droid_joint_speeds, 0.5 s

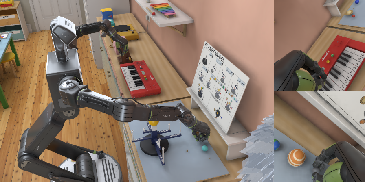R joints 95 50 -119 61 98 -33 13, 641 -418 818, 0 0 -100, 100 -1 0, 8, tips 15 35 124, 24 58 125, 6 58 125, -10 40 62, -21 39 57. L joints 131 86 -109 125 95 -71 16, 390 312 1015, 0 0 -100, -91 42 0, 0, tips 15 -43 124, 24 -51 125, 5 -51 125, -10 -41 61, -22 -40 55. Torso joints 345. Base. Camera 134 -1364 1802, 17 82 -54, 97 -23 -5

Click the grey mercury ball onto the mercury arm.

[0.06, 0.04, 0.00, 0.08, -0.05, -0.04, 0.05, 1.00, 0.000, 0.002, 0.001, -0.001, 0.002, 0.001, 0.000, 0.000, 0.000, 0.000, 0.002, -0.007, 0.000, 0.002, -0.006, 0.00, 0.00, 0.00, 0.00, 0.00, 0.00, 0.00, 1.00, 0.000, 0.000, 0.000, 0.000, 0.000, 0.000, 0.000, 0.000, 0.000, 0.000, 0.000, 0.000, 0.000, 0.000, 0.000, 0.000, 0.000, 0.000, 0.000]
